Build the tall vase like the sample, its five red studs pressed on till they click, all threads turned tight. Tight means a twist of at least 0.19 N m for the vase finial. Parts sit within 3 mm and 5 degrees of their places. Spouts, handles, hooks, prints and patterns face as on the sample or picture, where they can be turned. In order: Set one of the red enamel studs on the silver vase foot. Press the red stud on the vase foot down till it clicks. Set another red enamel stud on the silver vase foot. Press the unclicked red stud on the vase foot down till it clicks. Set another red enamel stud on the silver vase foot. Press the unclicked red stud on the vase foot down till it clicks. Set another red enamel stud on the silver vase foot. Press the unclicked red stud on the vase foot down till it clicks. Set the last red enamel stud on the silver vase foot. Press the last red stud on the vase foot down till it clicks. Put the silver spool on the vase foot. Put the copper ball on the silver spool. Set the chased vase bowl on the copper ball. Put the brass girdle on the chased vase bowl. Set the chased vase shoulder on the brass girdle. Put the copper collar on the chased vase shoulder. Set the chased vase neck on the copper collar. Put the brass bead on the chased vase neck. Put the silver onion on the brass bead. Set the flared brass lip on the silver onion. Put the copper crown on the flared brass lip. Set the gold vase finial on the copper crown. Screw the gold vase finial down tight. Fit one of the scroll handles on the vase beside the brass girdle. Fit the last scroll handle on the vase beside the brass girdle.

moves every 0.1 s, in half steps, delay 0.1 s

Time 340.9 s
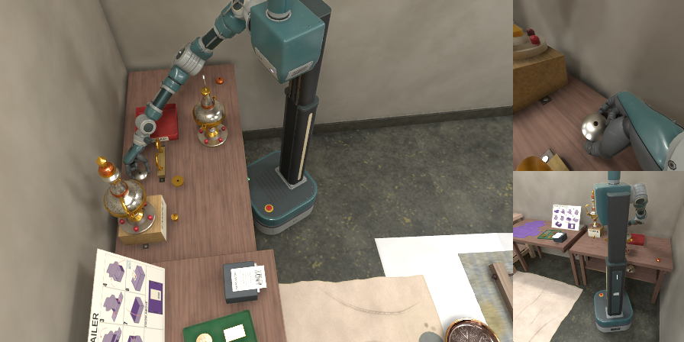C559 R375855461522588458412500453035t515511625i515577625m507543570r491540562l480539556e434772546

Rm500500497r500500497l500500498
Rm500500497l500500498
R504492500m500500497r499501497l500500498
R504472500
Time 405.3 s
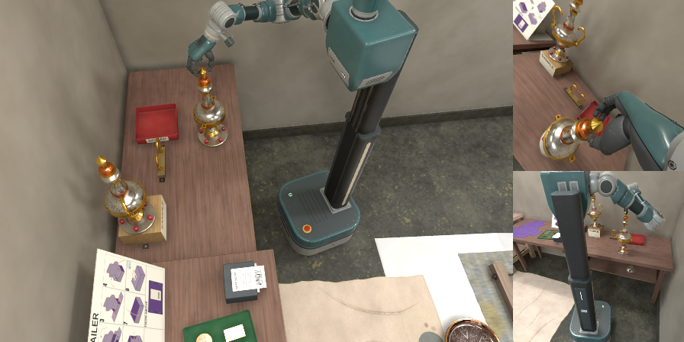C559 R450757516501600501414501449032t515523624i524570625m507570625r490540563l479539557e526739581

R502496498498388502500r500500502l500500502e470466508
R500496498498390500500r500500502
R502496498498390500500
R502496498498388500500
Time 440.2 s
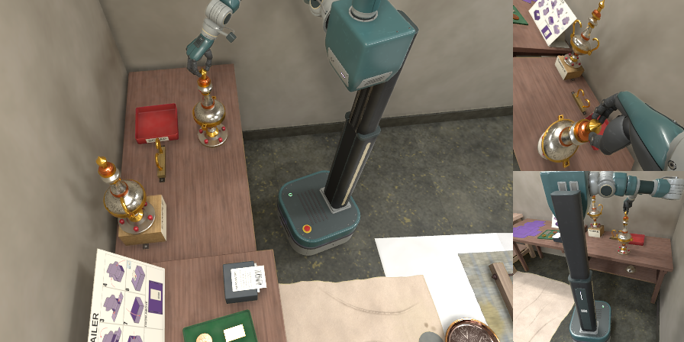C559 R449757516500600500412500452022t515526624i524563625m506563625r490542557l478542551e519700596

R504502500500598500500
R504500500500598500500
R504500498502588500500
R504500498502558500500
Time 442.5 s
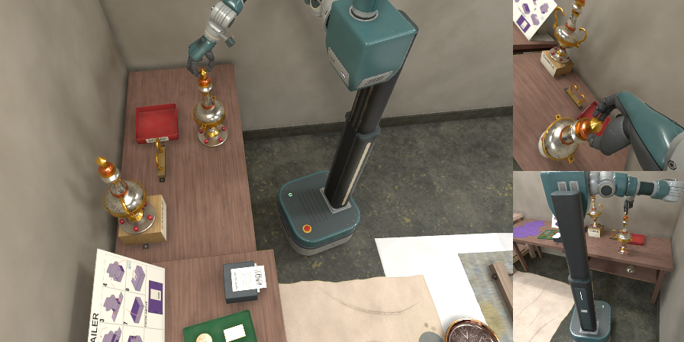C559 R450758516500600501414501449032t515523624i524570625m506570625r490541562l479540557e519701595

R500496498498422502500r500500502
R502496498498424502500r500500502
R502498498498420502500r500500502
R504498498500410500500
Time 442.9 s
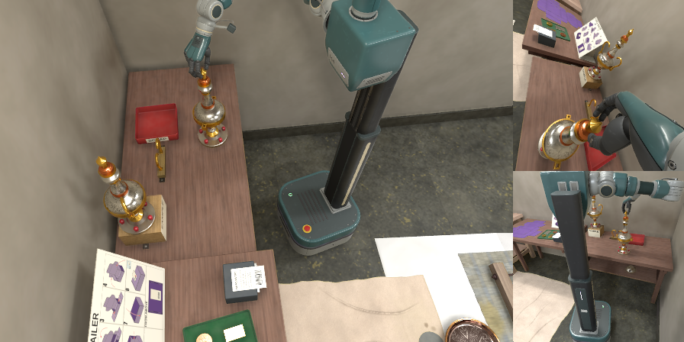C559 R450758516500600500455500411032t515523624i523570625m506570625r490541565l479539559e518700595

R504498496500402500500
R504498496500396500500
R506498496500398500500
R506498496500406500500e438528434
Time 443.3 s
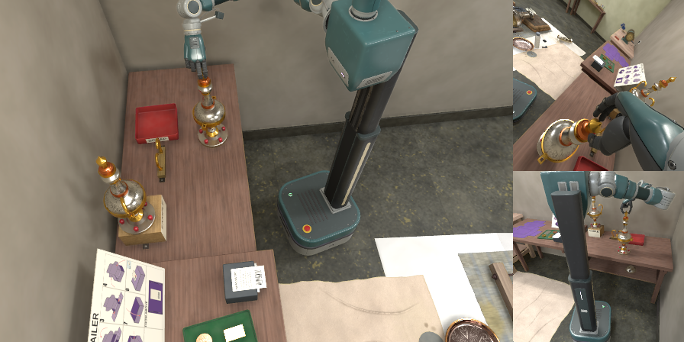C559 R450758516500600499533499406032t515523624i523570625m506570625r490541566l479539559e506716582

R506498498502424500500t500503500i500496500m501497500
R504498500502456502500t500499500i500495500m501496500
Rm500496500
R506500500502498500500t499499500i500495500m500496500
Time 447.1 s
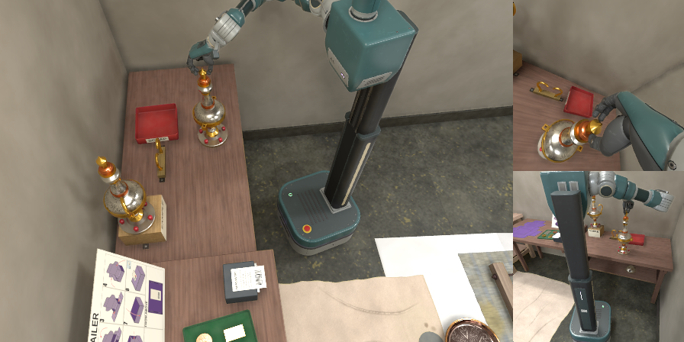C559 R449758516500600500400500503032t514523624i525570625m507570625r490540560l478540554e515710591

R506498498498402500500r500500502l500500502
R504496496498412500500t501500500r500500502
R502496496498420500500r500500502
R500496496498422502500r500500502l500500502
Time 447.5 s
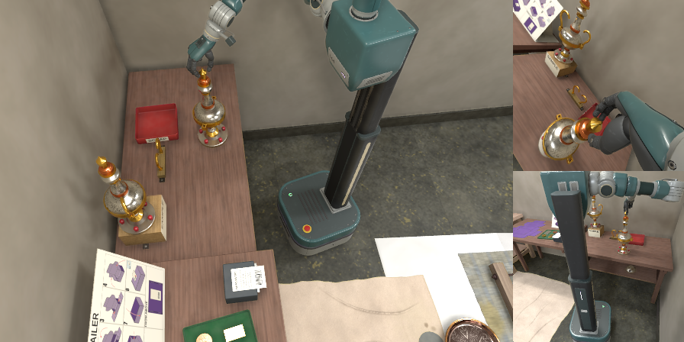C559 R450758516501600501420501439032t515523625i524570625m506570625r490540563l478540556e519700596

R500496498498424502500r500500502
R502498498498422500500r500500502
R504498498500414500500l501500501e470542474
R506498498500404500500
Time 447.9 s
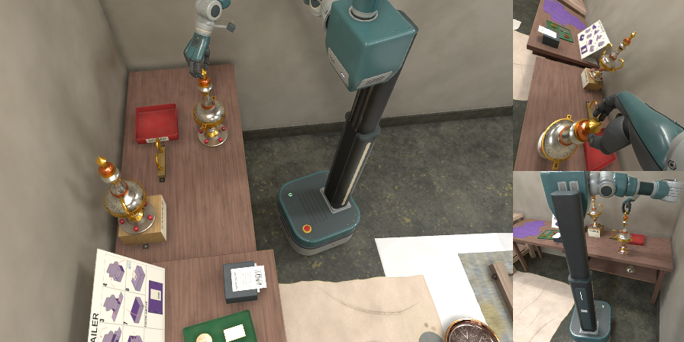C559 R450758516500600500466500406032t515523624i524570625m506570625r490540566l478540558e515705593

R506498496500396500500
R504500496500394500500l500499501
R504498496500404500500e436530434
R506498498500418500500t500503500i500498500m500497500
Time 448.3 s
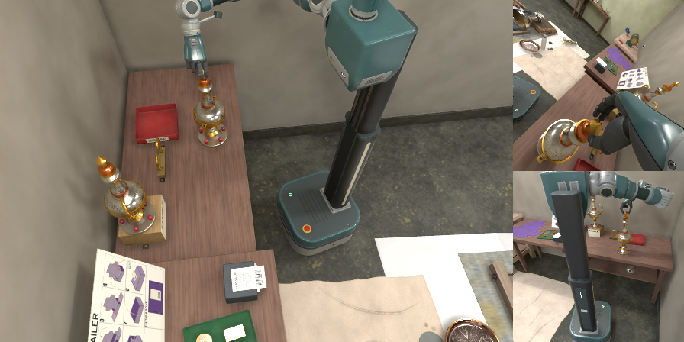C559 R450758516500600500530500405032t515523624i524570625m506570625r490540566l479539559e506715583

R506498500500450500500t500501500i500495500m500495500
R504498500502482500500m500495500
Ri500495500m500495500
R504500500i500495500m500495500
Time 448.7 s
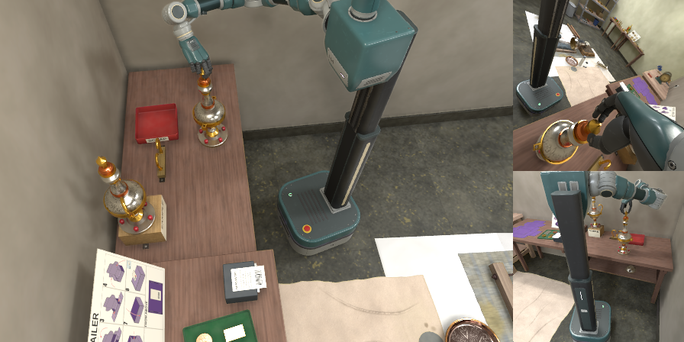C559 R450757516500600500564500423027t516523625i524566625m506565625r490540566l478539560e499716575

Ri500495500m500495500
Rt500505499i499499500m500498499
Rt501514497i499496499m500496498r500500498l501501498
Rt501522494i498493497m500492496r500500497
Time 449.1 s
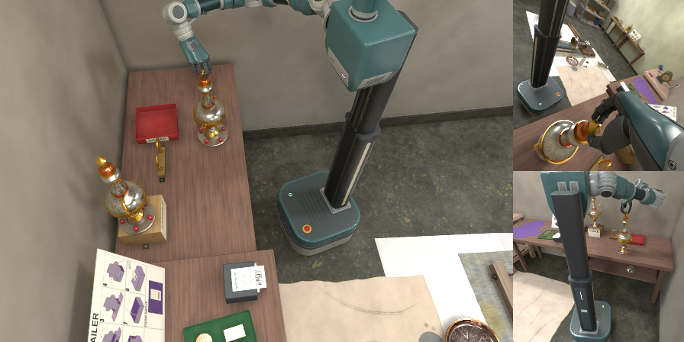C559 R450757515500600500564500423025t515523625i524563626m506563626r490540566l478539560e499716575

Rt502523493i498490496m500490495l501501497
R504500498500506500500i498489496m499489495r500500497
R504500498500534502500r500500497l500500498
R502500500500566502500t502522494l500500498
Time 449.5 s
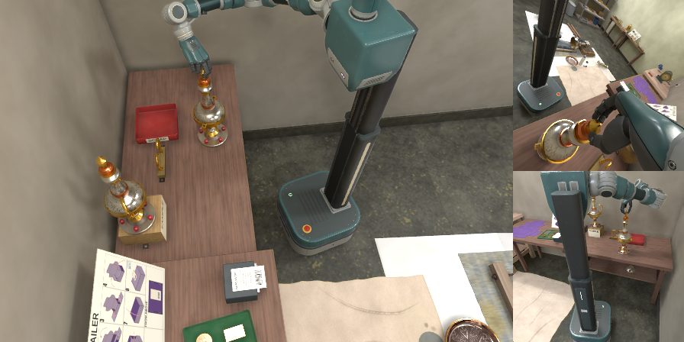C559 R450758516500600500561500421022t515526624i524563625m506563625r490540562l479540556e501716578

R502500500500590500500r500500497l500500498
R500500500500600500500
R500500500500604502500t509521494m500487495r500501497l500501498
R498500500500602502500
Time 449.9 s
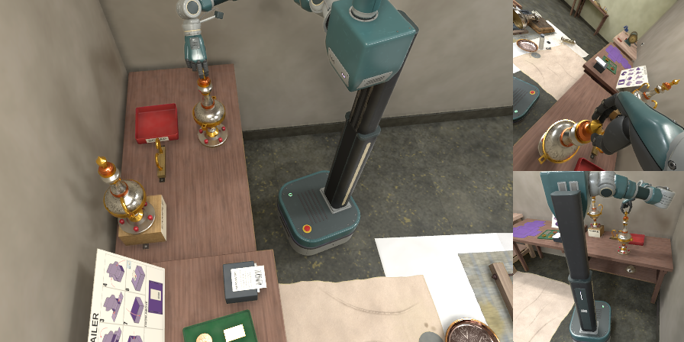C559 R450758516500600500500500400021t509527624i524562625m506564625r490540560l479540554e513708590

R498500500498594500500t512521494r500501498l500501498
R500500502498584500500
R500500502500578502500t513522494r500501498l500501498
R502500502502578500500
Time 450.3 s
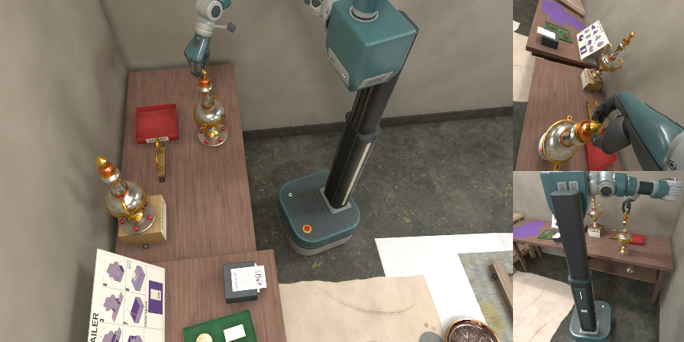C559 R450758516500600499445500416021t509527624i524562625m507564625r490541557l478541552e518700595

R502500502502578500500
R502502502502582500500t514521494m498486494r499501499
R502502502502594500500
R502500502500602500500t516522493
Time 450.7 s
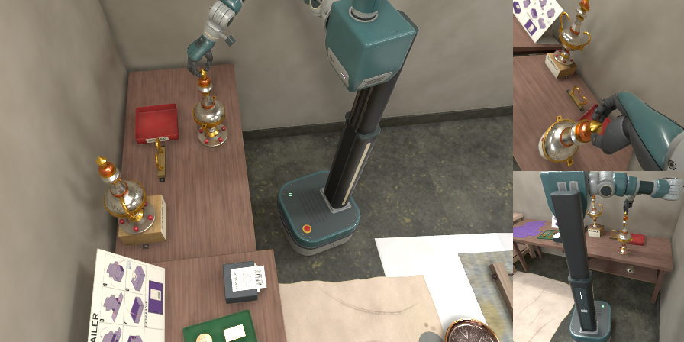C559 R450758516500600500406500466021t509527624i524562625m506565625r490542556l478542551e517704594

R502500502500598502500
R504500500502576500500
R504500498502542500500i498493498m499483494
R506500500502516500500
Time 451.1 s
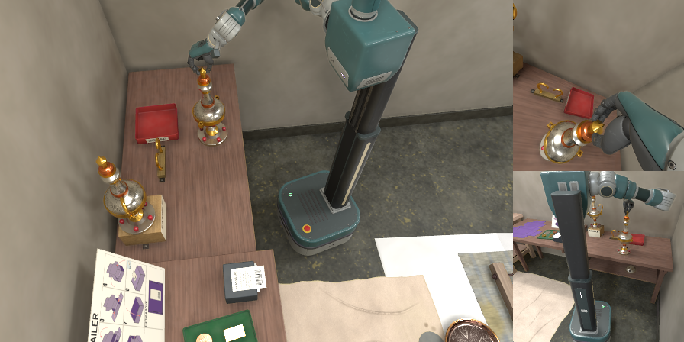C559 R449758516499600499403499525019t515529624i523558624m506566626r490543556l478542551e510718585

R508500502t506516495i499496499m500482493
Rt493511497i500496499m501487496
hold
Ri499495499m500491497
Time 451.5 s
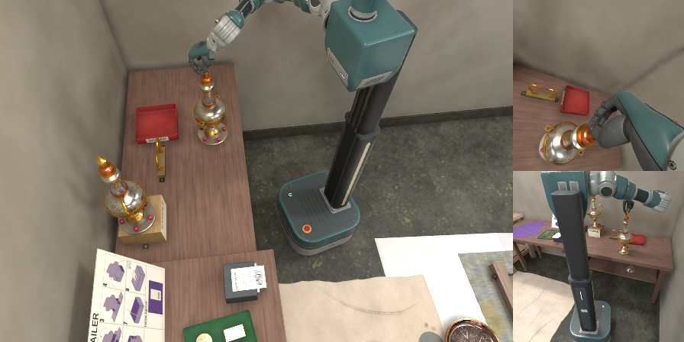C559 R449757516498600499404498528000t525544620i523555623m506559624r490543556l478542551e510718585

Rt493507498i499494498m499489496
hold
Rt494508497i499494498m499489496
Rt493504499i500497499m500492497r500500501l500499501
Rt492493502i500506501m501501499r501497503l501499504
Rt491482504i501514502m501510500r500498506l501499505
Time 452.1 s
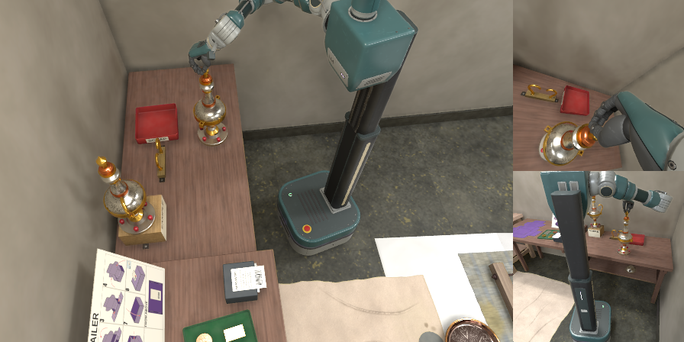C559 R449757516498600500404498528000t524543621i523554624m506558625r490542556l478541551e510718584

Rt491480504i501515502m500512500r500498509l501498505
Rt491477504i501511501m500511501l500499503
Rt492481502m500505500
Rt496492500l500500502
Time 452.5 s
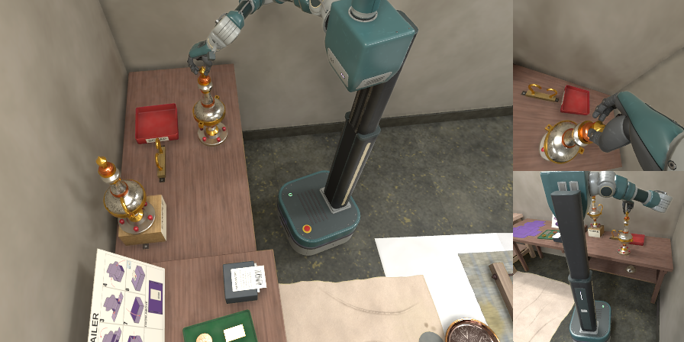C559 R449758516499600500404499528032t515524625i524570626m506571626r490540565l478540557e510718585

Rt500501500m500499500
Rt502505500m500499500
Rl501500501
R504498498500474500500
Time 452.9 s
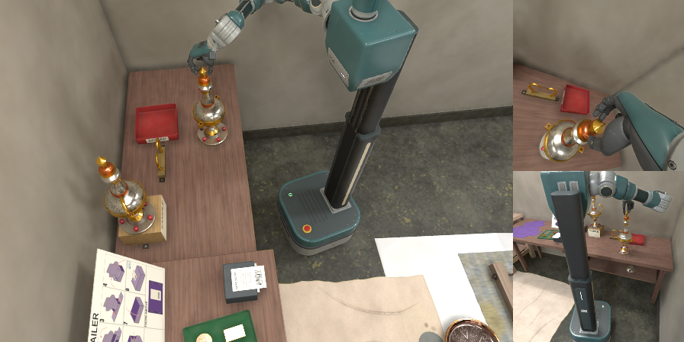C559 R449758516499600500404499528034t514522625i524571626m506571625r490540566l478540558e510718584

R504498498500440500500
R504498500500414500500
R506498500500400498500
R504498500498402500500
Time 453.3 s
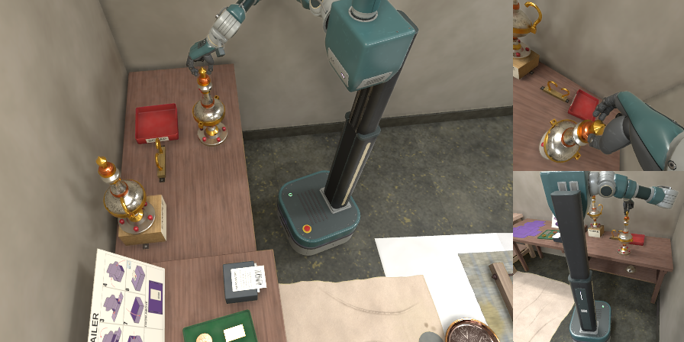C559 R450758516500600501402500482032t515523625i524571626m506571625r490540566l479540559e517705594

R502496498498412502500
R502496498498420502500
R500496498498424500500
R502498498498426500500
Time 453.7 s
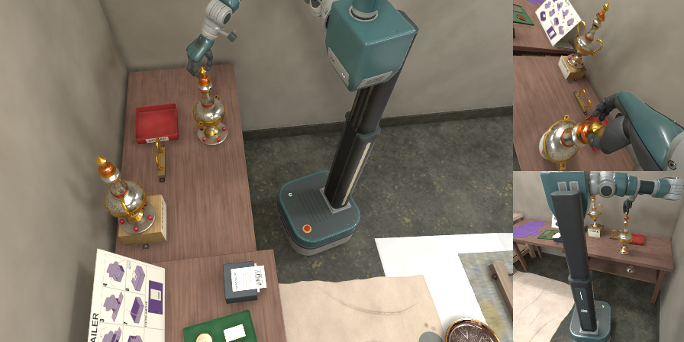C559 R450758516500600501432501427033t515523625i524571626m506571625r490540566l479540559e519699596

R502496496498422500500
R502498498500412500500t498501499
R502498496500398500500
R500498496498390502500t496502499
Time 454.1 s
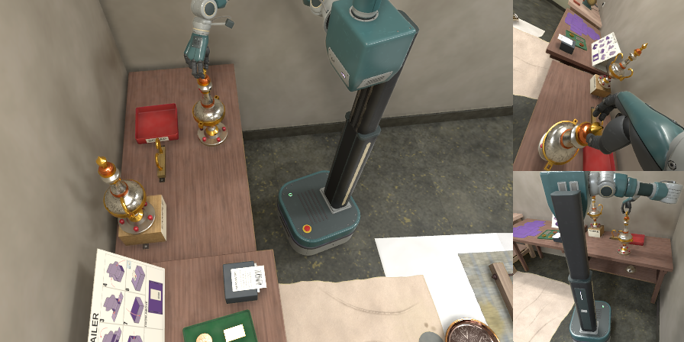C559 R450758516500600500486501401034t518522625i524571626m506571625r490540566l479540559e512709590

R500498496498388500500
R502498496500396500500t493503499
R502496494502408500500t493504499
R504496494502440500500t493505499
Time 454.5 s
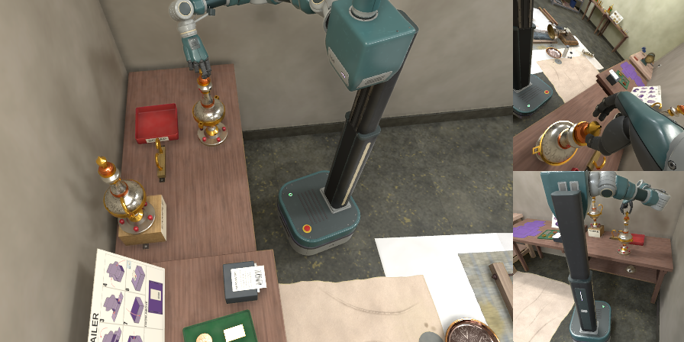C559 R450758517500600499559499419035t517520625i524571626m506570625r490540566l479540559e500718575

R506496494502474500500t495506499
R508498498
Rt498506499
Rt499507499
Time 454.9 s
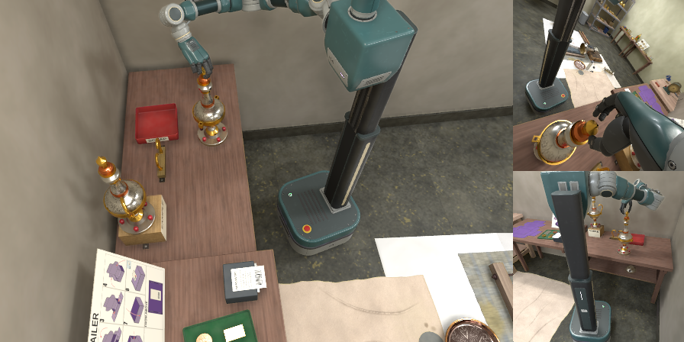C559 R450758516500600499573500432035t512521624i524571626m506570625r490540566l479540559e498719572

Rt501507499
Rt502508499
hold
Rt502508499
Rt502508499
Rt503508499
R504500504t503509499
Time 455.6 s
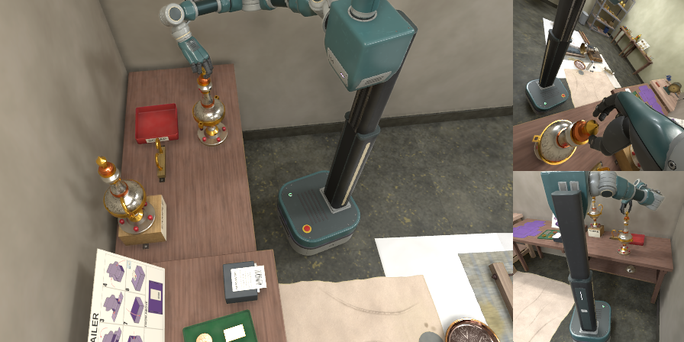C559 R450758516500600499573500432034t513522624i524571626m506570625r490540566l479540559e497719572

R501500510t503506500i500497500m500498500
R503500510t502501500i500494500m500495500
Rt502498500i500494500m500495500
Ri500494500m500495500
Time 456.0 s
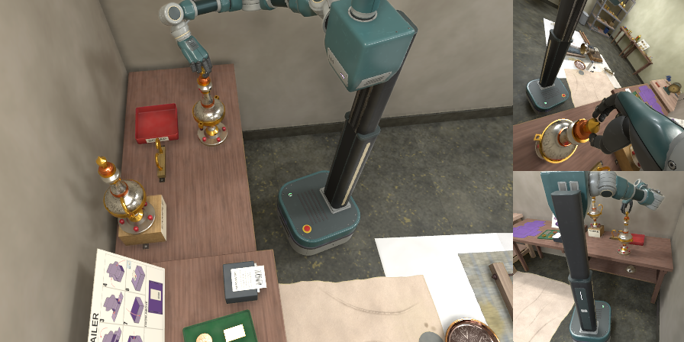C559 R449758517500600499573500432028t513524624i524566626m506566625r490540566l479540559e498718573

Ri500494500m500495500
Ri500498500m500495500
Rm500497500
Rt501510498i499493498m500496498
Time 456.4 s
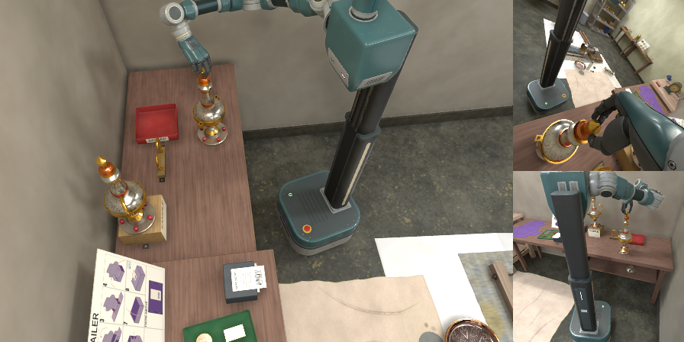C559 R450758517500600500573500432025t515523624i524564626m507563626r490540566l479540559e498718573

Rt502520495i498488496m499492496r500500497l500500498
Rt503529491i497483494m499487493
R502498500500502500500r500500497l501500497
R502498500500526502500i497483494m500487494r500500497
R502500500500556502500r500500497l501501498e533488542
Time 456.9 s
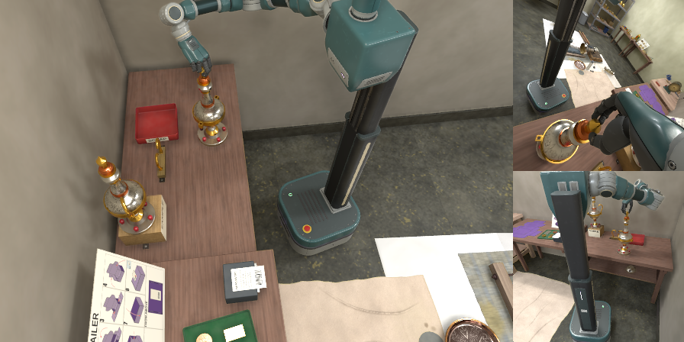C559 R449758517500600500571500430021t514526624i524563626m506562625r490540563l479540556e498718573

R502502500500580500500l500500498
R500502500500592500500t508527491m498486494r500500497l500500498
R498502498500592500500
R496502498500584502500t518526492i496487495m498483493r500501497l500501498
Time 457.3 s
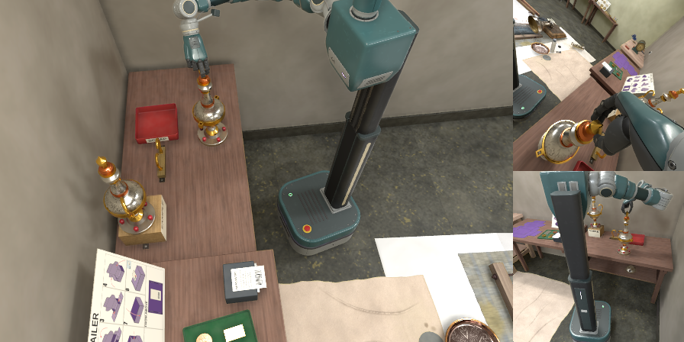C559 R450758517500600500514500401018t502528622i525558625m506564625r490539559l479540554e510713586

R496502500500556502500t522526492l500501498
Rt525526492
Rt527527491m499483492r500501499l500501499
hold
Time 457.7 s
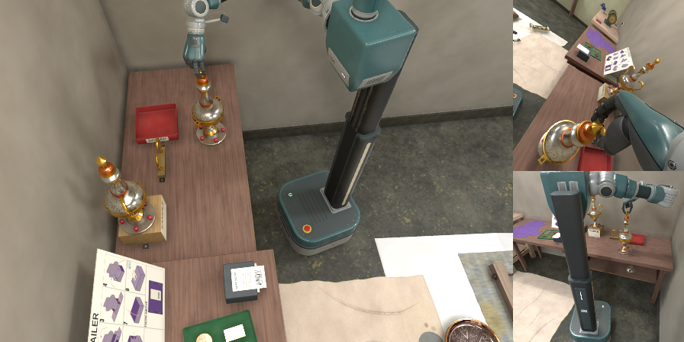C559 R449758517500600500491500400017t500529622i524557625m507564625r490541557l478542551e513709590

hold
Rt528527491m498482492r500501499
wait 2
Rt516517497i498493498m500489496
Rt503503500i500499500m501498500
Rt500499500i500501500m501501500
Rt501498500i500502500m500501500
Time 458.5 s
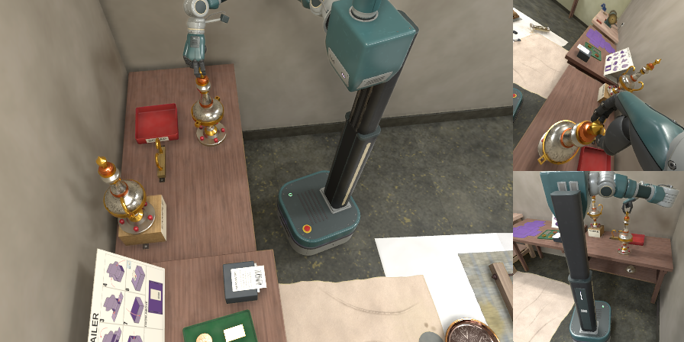C559 R449758517500600500492500400018t499528622i524557625m506564626r490542556l478542551e514709590

Rt502498500i500503499m500501499
Rt502497500i500503500m500502500
Rt506494501i500511500m500507499r500499502l500499502
R502500498500502500500t510494502i500515501m500510500r500499504l501498503
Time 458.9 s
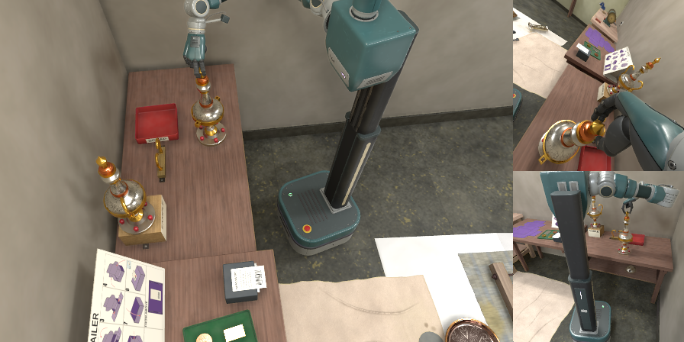C559 R449759518500600500490500400024t500525622i525561625m506568625r490542556l478542551e514709591

Rt511496502i498515500m500506500l501498506
Rt509498501i499506500m500501500r500499506
Ri499500500l500500503
Rt503500501r500500504l500500502
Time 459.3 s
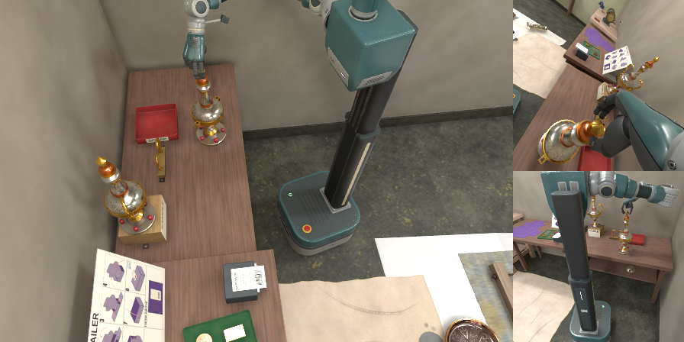C559 R449759517500600500489500401041t511520624i524576625m506575625r490540561l479539557e514709591

Ri500498500r500500502l500500502
Rr500500502
Rt501501500
R502496498
R496494498
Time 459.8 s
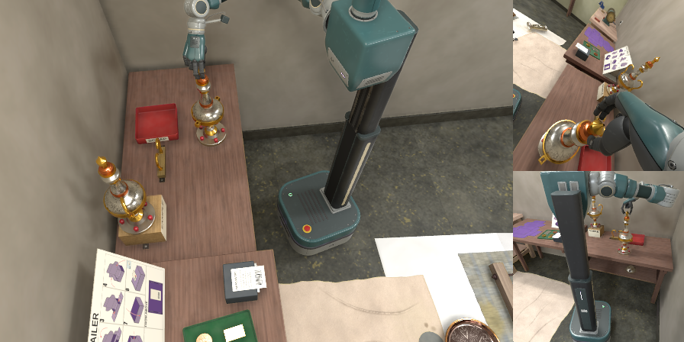C559 R449759517500600500489500401038t515520625i524573625m506574625r490540566l479539559e514709591

R494494498t500505500i500497500m500496500
Ri500496500m500495500
Rt500505500
R504498500t500499500i500496500m500495500
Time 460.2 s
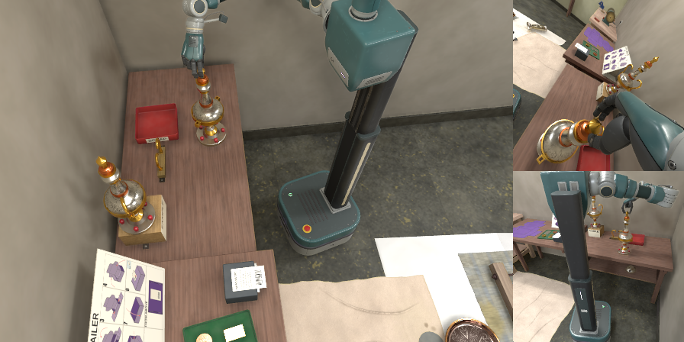C559 R448758517500600500489500401031t515524625i524570625m506569625r490540566l479539559e513709590

Ri500496500m500495500
Ri500496500m500495500
Ri500496500m500495500
Ri500496500m500495500
Ri500496500m500501500
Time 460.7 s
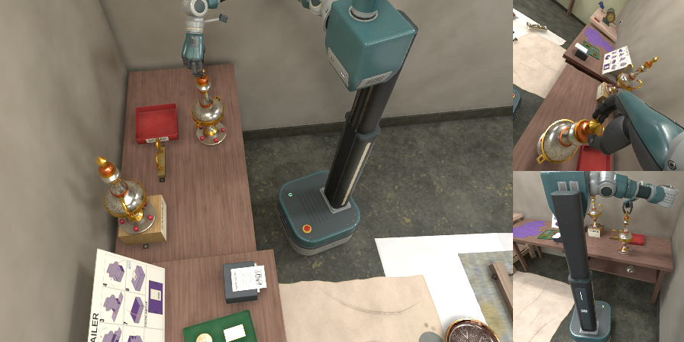C559 R448758517500600500489500401027t515522625i524564625m506563626r490540566l479539559e513709590

Rt501504499i499500500m500498499
Rt501515497i499495498m500493497r500501498l500500499
Rt502522494i499491497m499489496r500500497l500500497
R502500498500508500500l501500497
R502502498500526500500i499490497m499489496r500500497e511478513
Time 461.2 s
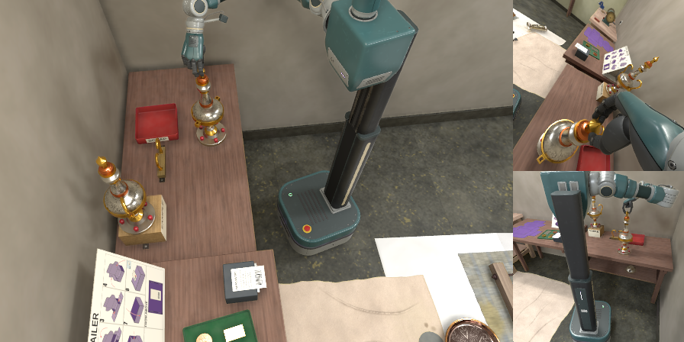C559 R448758517500600500489500401023t515526624i524564625m506563625r491540564l478540557e513709590

R502502498500540502500t502521494i498490497r500500497l501501498
R502504500500546500500t504523493i498489497m500487495l500500498
R502506500500540500500t506526492i497488496m500486494r499500497l500500498
R500506500500524500500t508527491m499485493l500500498
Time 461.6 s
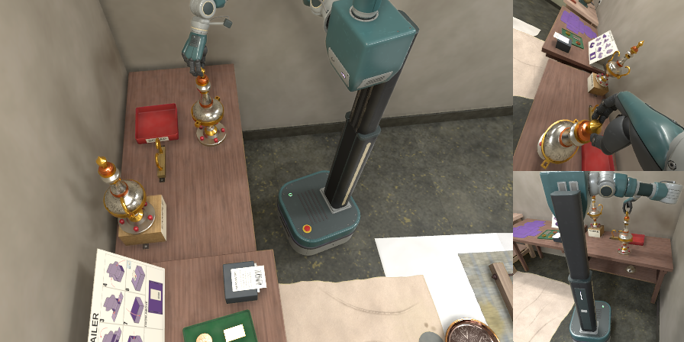C559 R448758517500600499459499409021t509526624i524561625m507563625r490540560l479540555e517703594

Rt510527491r500501497l500501498
Rt512528491l500501498
hold
Rt513527491r500501499l500501498
hold
Rt514528491r499501499
hold
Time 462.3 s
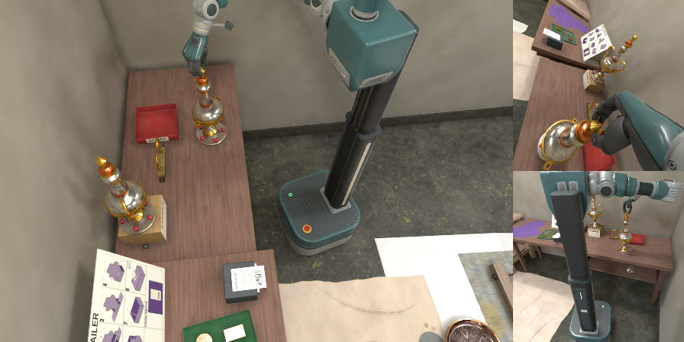C559 R448758517500600499457499410021t509526624i524561625m506563625r490542557l478542551e517702594

Rt515528491m500484493r499501499
hold
Rt510517496i499493498m500490496
Rt501503500i500499500m499498500
Rt499499500i500501500m499501500r500499500
Rt500499500i499502500m499501500
Rt500498500i499502500m499502500
Rt500498500i500502500m500503500
